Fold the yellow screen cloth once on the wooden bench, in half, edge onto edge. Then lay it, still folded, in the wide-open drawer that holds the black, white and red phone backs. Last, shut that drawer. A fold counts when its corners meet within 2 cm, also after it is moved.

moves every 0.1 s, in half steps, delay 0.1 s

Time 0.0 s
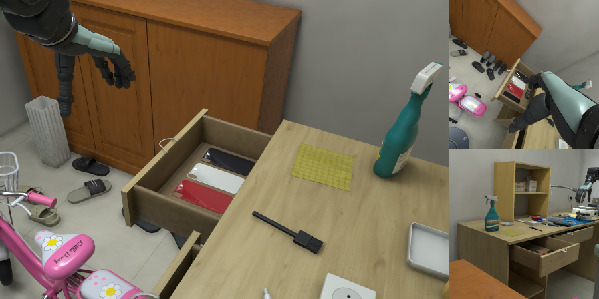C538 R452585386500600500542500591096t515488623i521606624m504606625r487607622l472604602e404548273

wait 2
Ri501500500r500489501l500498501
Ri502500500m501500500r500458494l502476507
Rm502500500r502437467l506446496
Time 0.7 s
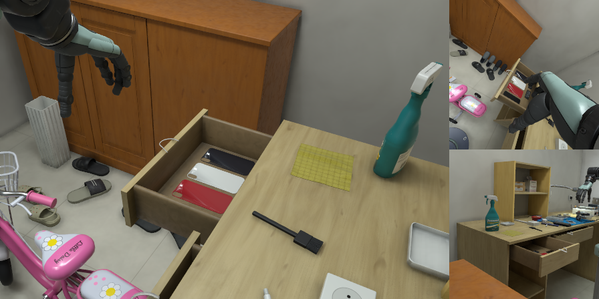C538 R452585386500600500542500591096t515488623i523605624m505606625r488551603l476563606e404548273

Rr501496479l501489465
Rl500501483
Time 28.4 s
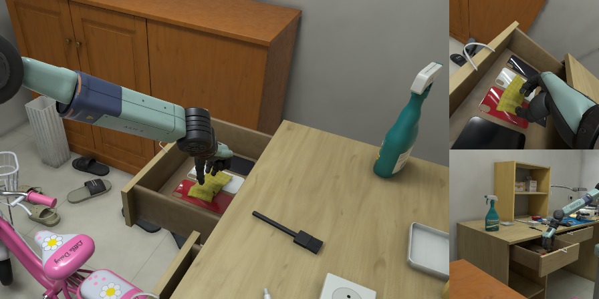C538 R502664429494600499550504587031t515524625i524570625m506570625r490540566l479539560e423564365

R480422477501544492500
R480426477501544492500
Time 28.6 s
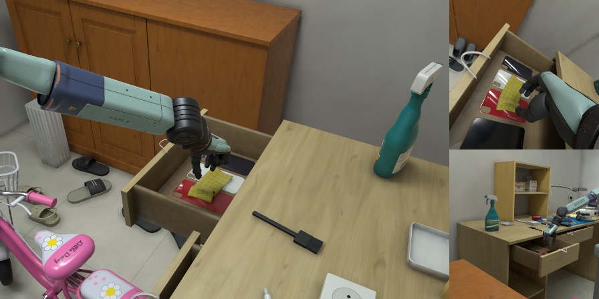C538 R500658427496600500560502580031t515524625i524570625m506570625r490540566l479539560e416561364

R485436481500538494500
R487450485500530496500
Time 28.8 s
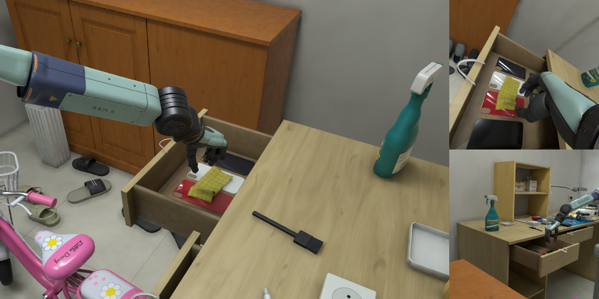C538 R499652425498600501569501572031t515524625i524570625m506570625r490540566l479539560e408559363

R493468490500518496500
R496484496
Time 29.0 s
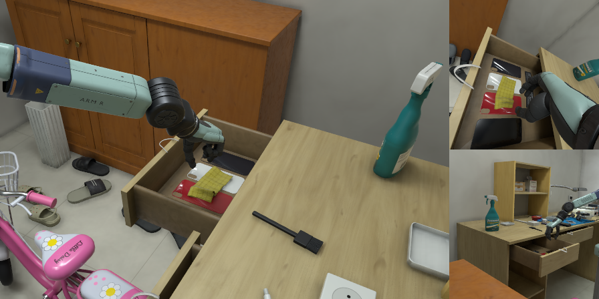C538 R498648424500600501575500566031t515524625i524570625m506570625r490540566l479539560e402558363

hold
hold
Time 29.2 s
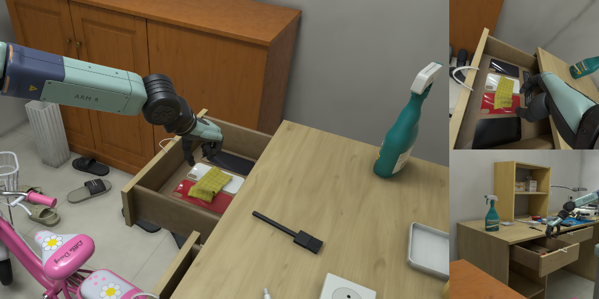C538 R497647424501600501577499564031t515524625i524570625m506570625r490540566l479539560e400558363

hold
R480500505498500496500t500501500i500499500m500499500
R459498511493502488500
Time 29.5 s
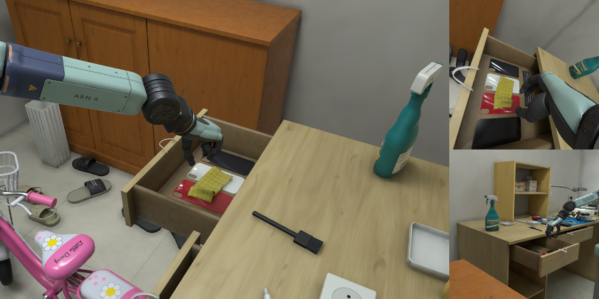C538 R497647424501600501577499564031t515524625i524570625m506570625r490540566l479539560e400558363

R421496521488504477500t500506499i500497500m500498500l500500499e391516517
R394492527486504467500t500505500i500495500m500496500l501500500e343534527
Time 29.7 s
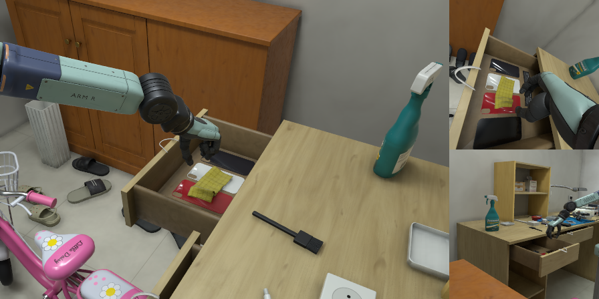C538 R495647424502600500577498564030t515524625i524569625m506569625r490540566l479539560e397558363

R370490535483504461500t500504499i500498499m500498499l501500500
R360488538481504457500t501507498i500496499m500496499r500501498l500500498
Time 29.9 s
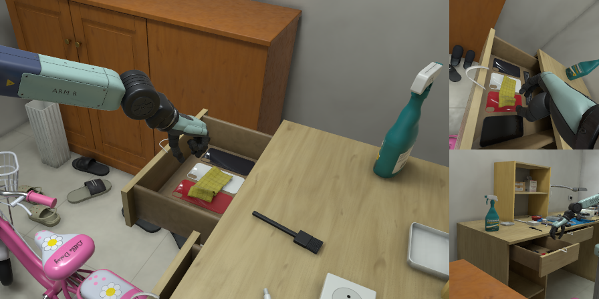C538 R488646426510599496577495563024t515528624i524567626m506568625r490540566l479539559e387559365

R354488540481506455500t500500499i500499500m501500500r500501500l499500500
R356492538481506453500t500503500i500497500m500498500r500500499
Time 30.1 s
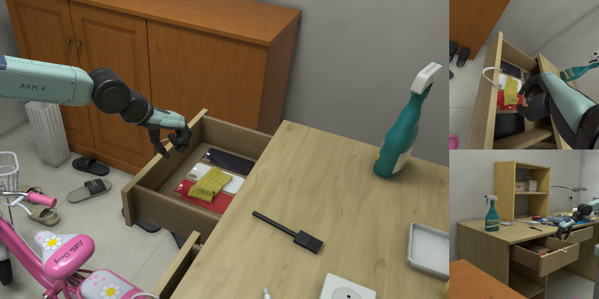C538 R478645429521597491577489563020t515530624i524565625m506566624r490540565l479539559e370565368

R370512535481506453500t499499502i500498501m500497501r500500501l500500501
R394542527481504453500t499501501i500496500l501500501
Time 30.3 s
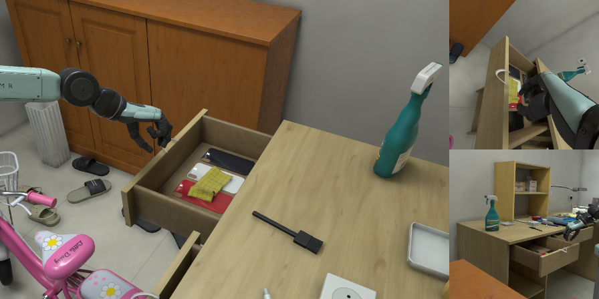C538 R467644432533593485576483562018t516531623i524564625m507565625r490541565l478539559e352576370

R429584519481504455500t500502500i500496500m500496500r500500501
R462612509481504459500t500505500i500495500m500495500e417710524
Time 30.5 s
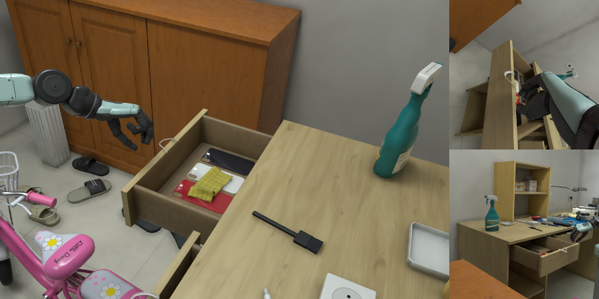C538 R456647434547585479574474562015t515532624i524561625m506562625r490540565l479539559e333599371

R500612496484504467500i500496500m500495500
R525590486488504477500t500504500i500497500m500496500
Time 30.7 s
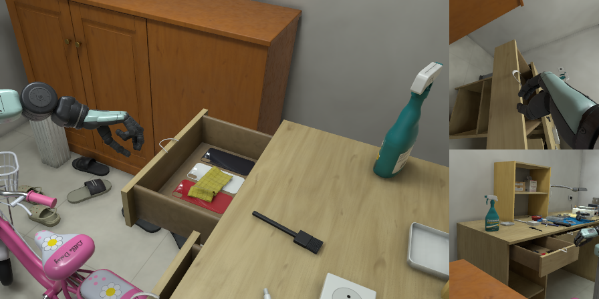C538 R453656435557578474571469563009t515534624i524559625m506559625r490540566l479539560e328615373

R543554479493502486500t500503499i500498499m500498499
R551526477t501507498i499495499m500496499r500500498l500500498
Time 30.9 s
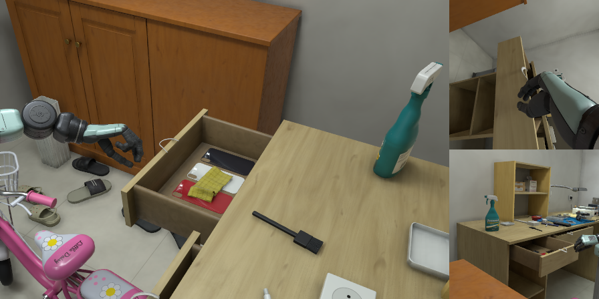C538 R456663434561573471570467563005t515537624i524557625m506557625r490540566l479539560e328623375

R554508474t500502500i500499500m500499500r500499500l500500499
R560502472t500505498i500498499m500497499r500500499l500500499
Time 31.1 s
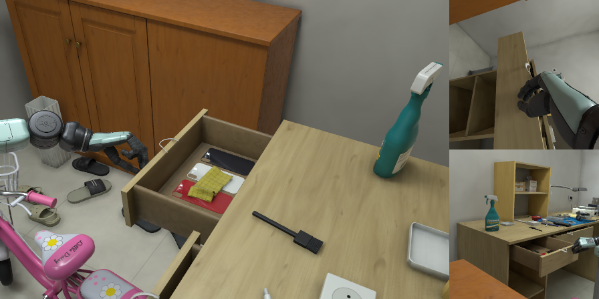C538 R459665432562572470570466563002t515539623i523555625m506556625r490540566l479539559e329623376

R577502461t499497501i501502501m500503502r500500501l500500501
R604502443i500502501m500508504
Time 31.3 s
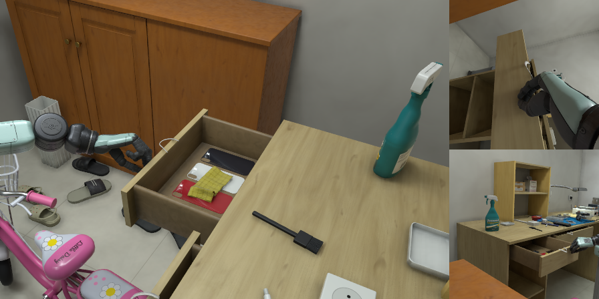C538 R462665432563572471569466564000t516540623i523554625m506550621r490540565l479539559e331622378

R620502434m500509505
R624502433m500511506
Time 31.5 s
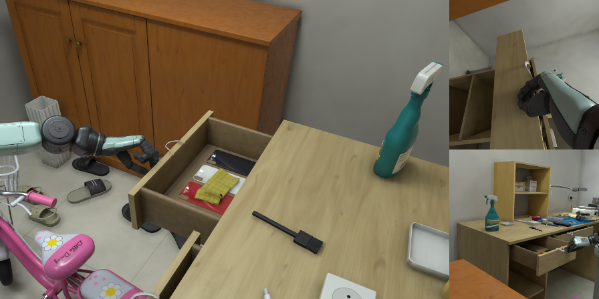C538 R468665429563572471569466564000t515539624i524556625m506550621r490540566l478539559e334619380

R626502433m500512506
R626502433m500513507
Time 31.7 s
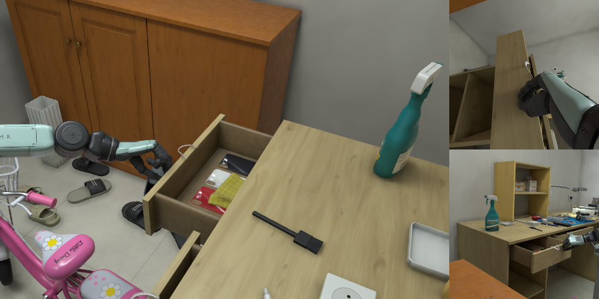C538 R477665425563572471569466564000t515538624i523556626m506550621r490540566l478539559e341614384

R626502433m500514507
R624500433m500515508
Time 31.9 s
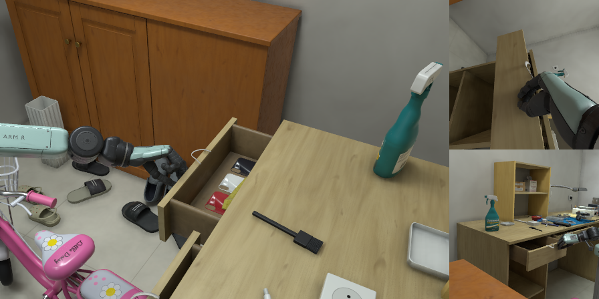C538 R486665420563572471569466564000t515538624i523556626m506550622r490540566l478539559e348609387

R624502433m500517508
R620502436m500518508
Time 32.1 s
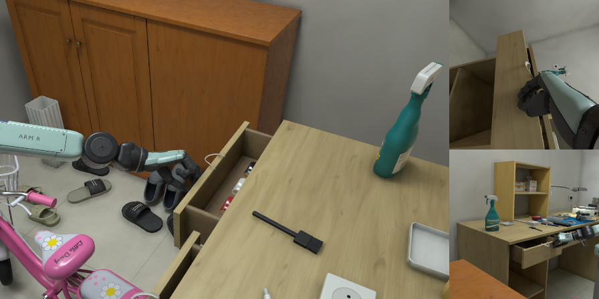C538 R495665416563572471569466564001t515538624i523556626m506551622r490540566l478539559e357605390

R606502445m500518507
R587502454m500519507
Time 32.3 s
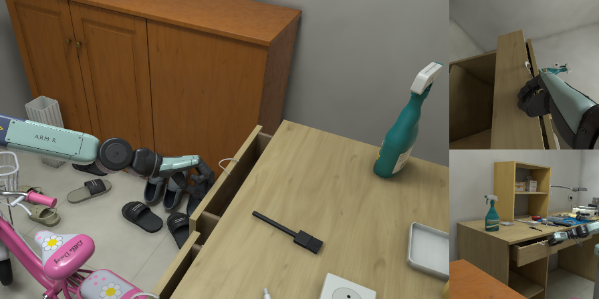C538 R504665412563572470569466564001t515538624i523556626m506552623r490540566l478539559e366600392

R558500468m500519507
R535500480m500519507
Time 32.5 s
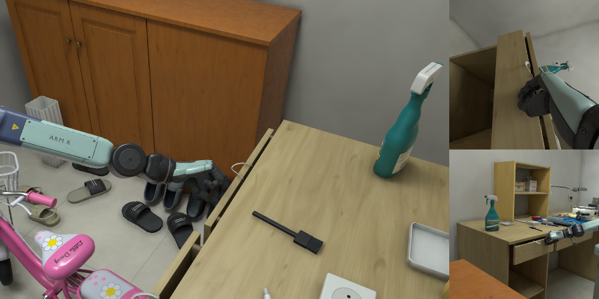C538 R511665408563572470569466564002t515538624i523556626m506553624r490540566l478539559e374597393

R519500489m500519507
Rm500519507
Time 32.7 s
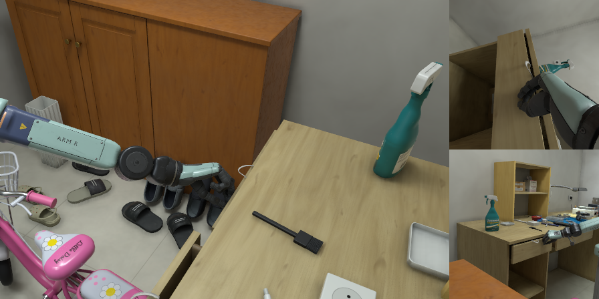C538 R514665407563572470569466564002t515538624i523556626m506554624r490540566l478539559e377595393

hold
Rm500520507
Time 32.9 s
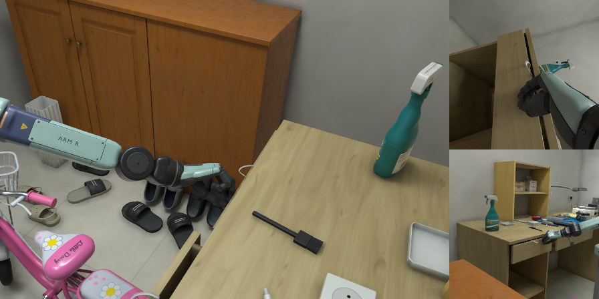C538 R514665406563572470569466564002t515538624i523556626m506554624r490540566l478539559e378595393

R514500493
R517500491m501521507
R521500489
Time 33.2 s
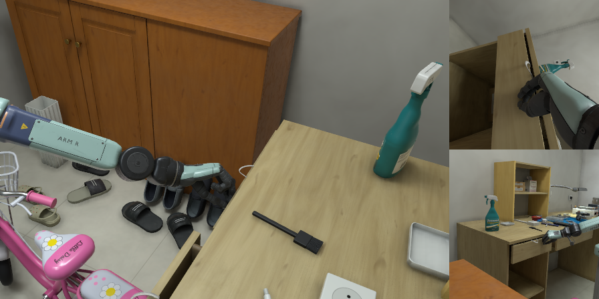C538 R514665406563572470569466564002t515538624i523556626m506554624r490540566l478539559e378595393

R525500488m501522508
R525500488
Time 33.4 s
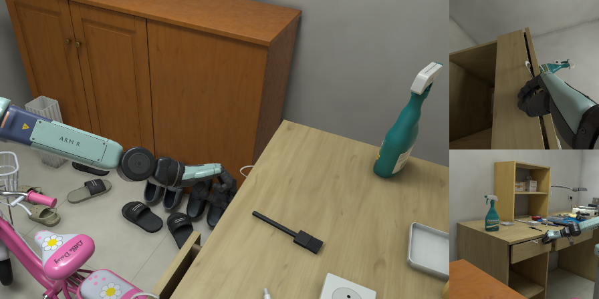C538 R515665406563572470569466564002t515538624i523556626m506554624r490540566l478539559e379595393

R525502488m501523508
R525502488
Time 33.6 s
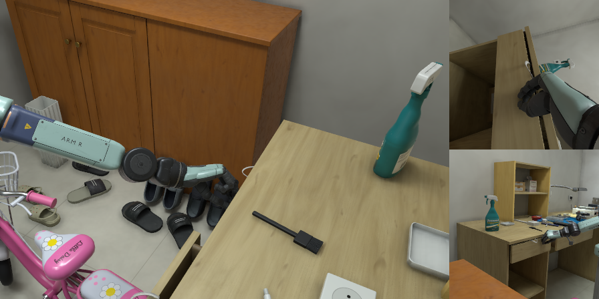C538 R516665405563572470569466564003t515538624i523556626m506555625r490540566l478539559e380594393

R525502488
R525502488m501524507
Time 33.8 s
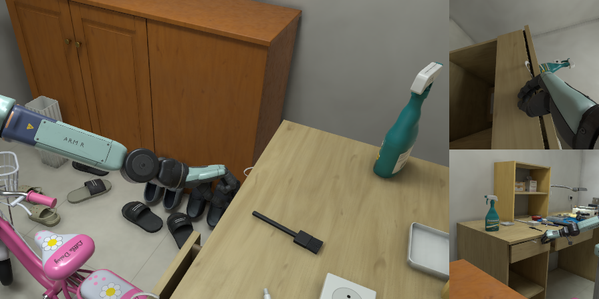C538 R517665405563572470569466564002t515538624i523556626m506554625r490540566l478539559e381594393

R527502486
R531502482m501527508
